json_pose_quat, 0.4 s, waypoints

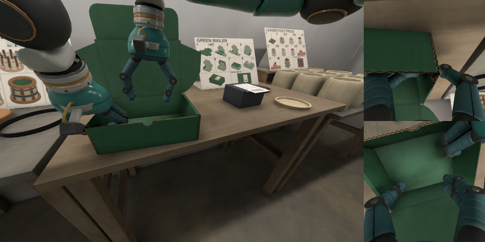R 521 -22 883, 3 12 -99, 21 97 13, 75, tips 0 -46 146, 12 45 147, -12 46 147. L 483 102 809, 37 4 -93, 1 100 5, 15, tips 0 15 127, 12 -18 130, -12 -16 130. Base. Head -15 31. Camera 190 -23 993, 83 -22 -52, -26 -97 0
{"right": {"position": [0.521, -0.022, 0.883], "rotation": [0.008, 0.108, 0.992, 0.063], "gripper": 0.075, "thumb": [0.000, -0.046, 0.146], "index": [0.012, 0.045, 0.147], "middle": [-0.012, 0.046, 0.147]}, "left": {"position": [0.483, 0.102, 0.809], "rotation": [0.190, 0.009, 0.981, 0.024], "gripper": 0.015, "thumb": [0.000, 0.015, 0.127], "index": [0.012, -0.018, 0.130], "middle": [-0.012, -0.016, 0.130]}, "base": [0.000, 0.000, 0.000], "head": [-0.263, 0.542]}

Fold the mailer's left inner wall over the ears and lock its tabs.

{"right": {"position": [0.527, 0.017, 0.893], "rotation": [0.009, 0.019, 0.996, 0.087], "gripper": 0.076, "thumb": [0.000, -0.048, 0.146], "index": [0.012, 0.047, 0.146]}, "left": {"position": [0.484, 0.101, 0.808], "rotation": [0.190, 0.007, 0.982, 0.020], "gripper": 0.000, "thumb": [0.000, 0.002, 0.120], "index": [0.012, -0.006, 0.124], "middle": [-0.012, -0.003, 0.123]}, "base": [0.000, 0.000, -0.001], "head": [-0.261, 0.542]}
